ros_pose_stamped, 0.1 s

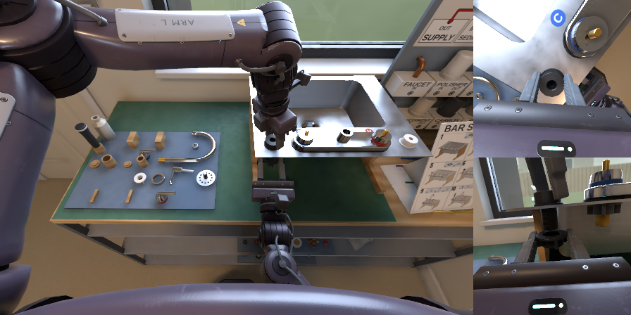R 478 -99 170, 98 -3 20, -3 -100 0, 46. L 497 -103 239, 10 -18 -98, -87 -50 1, 37. Base. Head 0 53. Camera 128 -1 647, 60 0 -80, 0 -100 0
right_pose: {position: {x: 0.4782, y: -0.0990, z: 0.1703}, orientation: {x: 0.633, y: -0.007, z: 0.774, w: 0.012}}
right_gripper: {position: 0.0460}
left_pose: {position: {x: 0.4966, y: -0.1030, z: 0.2390}, orientation: {x: 0.861, y: -0.497, z: 0.089, w: 0.055}}
left_gripper: {position: 0.0368}
base: {forward: 0.0000, left: 0.0000, turn_left: 0.000}
head: {pan: 0.001, tilt: 0.925}

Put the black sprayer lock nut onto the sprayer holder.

right_pose: {position: {x: 0.4907, y: -0.0977, z: 0.1731}, orientation: {x: 0.637, y: -0.021, z: 0.770, w: 0.029}}
right_gripper: {position: 0.0360}
left_pose: {position: {x: 0.4972, y: -0.1020, z: 0.2382}, orientation: {x: 0.861, y: -0.498, z: 0.090, w: 0.053}}
left_gripper: {position: 0.0003}
base: {forward: 0.0000, left: -0.0001, turn_left: 0.000}
